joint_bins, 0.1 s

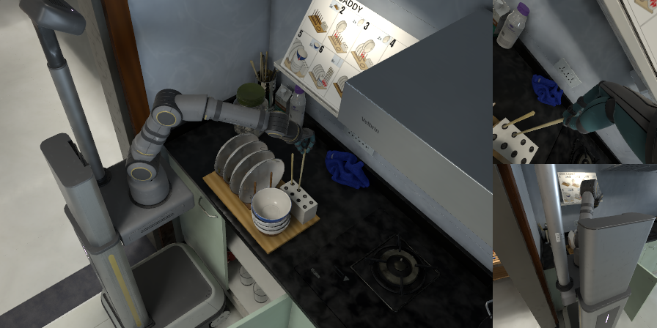R joints 36 17 -5 87 32 44 -59, 500 -276 1111, 6 -12 -99, 100 0 6, 0, tips 13 32 105, 19 40 105, 6 46 105. Torso joints 573. Base. Camera -284 -1025 2323, 38 51 -77, 81 -59 0

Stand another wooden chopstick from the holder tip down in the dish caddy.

129 130 130 133 132 122 123 0 128 128 128 128 128 128 128 128 128 128 128 128 128
